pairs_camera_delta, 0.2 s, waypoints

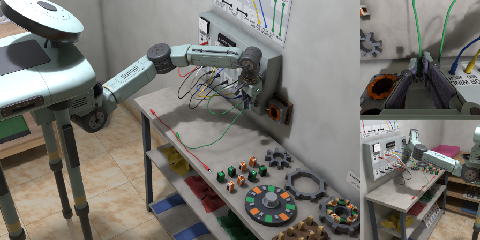R 278 -59 1775, 10 65 76, -54 -60 59, 11. Base. Camera 1223, 1 -78 -62

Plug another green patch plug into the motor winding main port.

position x=+9 y=-4 z=+3 rotation rx=+2.4 ry=+2.9 rz=-2.8 grip=-11 | base forward=+0 left=+0 turn_left=+0.0
